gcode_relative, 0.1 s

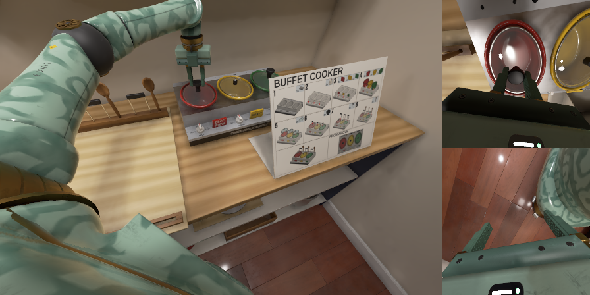R 83 -324 407, -26 0 -97, -1 100 0, 110. L 610 405 1007, 1 0 -100, 48 -87 0, 32. Base. Head 30 50. Camera 157 38 1309, 56 32 -77, 50 -87 0

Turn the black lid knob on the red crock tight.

T2 G91 G1 X0.0 Y0.0 Z0.0 A-0.1 B0.2 C-11.9 S0.0
